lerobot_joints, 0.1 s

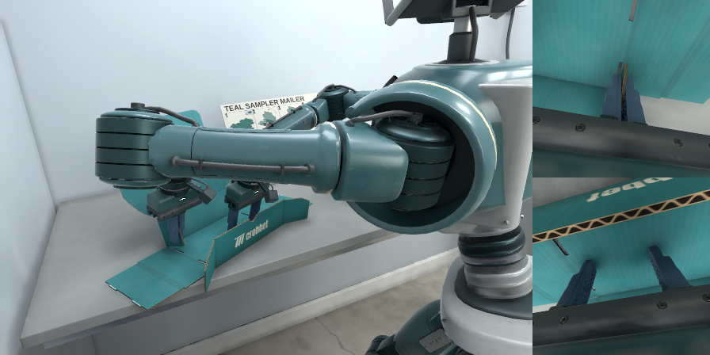R joints 88 12 -102 92 71 -77 90, 480 7 17, 29 -3 -96, 9 100 0, 70. L joints 99 37 -111 91 89 -67 49, 536 175 46, 19 -3 -98, 11 99 -1, 3. Torso joints 364. Base. Camera -53 646 421, 54 -77 -33, -83 -56 -7
{"right_j1.pos": 88.3, "right_j2.pos": 11.8, "right_j3.pos": -101.6, "right_j4.pos": 92.2, "right_j5.pos": 70.6, "right_j6.pos": -77.5, "right_j7.pos": 89.8, "right_grip.pos": 63, "left_j1.pos": 99.3, "left_j2.pos": 36.5, "left_j3.pos": -110.8, "left_j4.pos": 91.1, "left_j5.pos": 89.3, "left_j6.pos": -67.1, "left_j7.pos": 48.6, "left_grip.pos": 2, "t1.pos": 363.7, "forward.pos": 0.0, "left.pos": 0.0, "turn_left.pos": 0.0}

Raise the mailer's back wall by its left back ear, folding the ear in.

{"right_j1.pos": 86.5, "right_j2.pos": 11.6, "right_j3.pos": -102.5, "right_j4.pos": 90.4, "right_j5.pos": 70.3, "right_j6.pos": -76.2, "right_j7.pos": 89.9, "right_grip.pos": 63, "left_j1.pos": 98.5, "left_j2.pos": 38.3, "left_j3.pos": -114.2, "left_j4.pos": 95.6, "left_j5.pos": 81.5, "left_j6.pos": -59.3, "left_j7.pos": 53.6, "left_grip.pos": 0, "t1.pos": 361.8, "forward.pos": 0.2, "left.pos": -0.1, "turn_left.pos": 0.0}
